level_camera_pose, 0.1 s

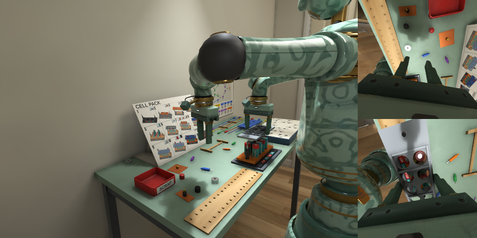R 336 261 837, 0 100 0, -74 0 68, 80. L 83 232 674, 1 100 0, -42 0 91, 42. Base. Camera 388, -1 22 97, 100 5 0
R584565459500600500426500568080 L521558418501600500458500591042 B500500500

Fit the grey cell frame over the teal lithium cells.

R584566459501600501426500567070
